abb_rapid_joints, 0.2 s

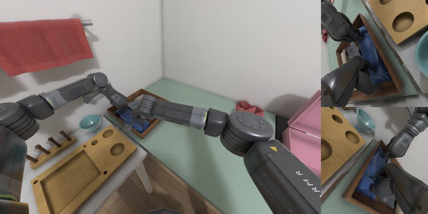R joints 93 -7 -90 73 60 -58 21, 524 217 802, 18 -10 -98, 46 89 0, 4, tips 15 35 124, 15 64 125, 7 43 68, -10 41 60, -22 41 54. L joints 101 54 -94 70 106 -72 -98, 607 384 813, 38 30 -87, 20 90 39, 21, tips 15 -21 124, 15 -72 125, 7 -43 74, -10 -41 66, -21 -40 59. Torso joints 174. Base. Head 12 32. Camera 172 21 1261, 73 17 -66, 20 -98 -3
T_ROB_R: MoveAbsJ [93.4,-7.4,-89.7,72.8,59.6,-57.6,20.9], vmax, fine, tool0;
T_ROB_R: g_MoveTo 4.0;
T_ROB_R: Set_thumb [15.4,34.7,123.6];
T_ROB_R: Set_index [15.5,63.9,124.8];
T_ROB_R: Set_middle [6.5,43.5,67.8];
T_ROB_R: Set_ring [-9.8,41.4,59.9];
T_ROB_R: Set_little [-21.6,40.6,54.5];
T_ROB_L: MoveAbsJ [101.2,54.2,-94.2,70.3,106.2,-71.8,-98.2], vmax, fine, tool0;
T_ROB_L: g_MoveTo 21.5;
T_ROB_L: Set_thumb [14.9,-21.2,124.2];
T_ROB_L: Set_index [15.2,-72.2,125.1];
T_ROB_L: Set_middle [6.6,-43.1,74.0];
T_ROB_L: Set_ring [-9.9,-40.7,65.5];
T_ROB_L: Set_little [-21.1,-39.5,59.3];
Set_torso [173.5];
Set_base [0.0,0.0,0.0];
Set_head [11.6,31.5];

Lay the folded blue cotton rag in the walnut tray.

T_ROB_R: MoveAbsJ [93.3,-7.2,-89.7,73.3,59.4,-57.7,21.2], vmax, fine, tool0;
T_ROB_R: g_MoveTo 4.8;
T_ROB_R: Set_thumb [15.5,34.1,123.7];
T_ROB_R: Set_index [15.6,63.2,124.5];
T_ROB_R: Set_middle [6.5,43.5,70.7];
T_ROB_R: Set_ring [-9.9,41.0,62.0];
T_ROB_R: Set_little [-21.0,39.6,56.6];
T_ROB_L: g_MoveTo 21.7;
T_ROB_L: Set_thumb [14.9,-20.9,124.0];
T_ROB_L: Set_index [15.1,-72.0,125.1];
T_ROB_L: Set_middle [6.6,-43.1,74.1];
T_ROB_L: Set_ring [-9.9,-40.7,65.3];
T_ROB_L: Set_little [-20.8,-39.5,59.3];
Set_base [0.1,0.1,0.0];
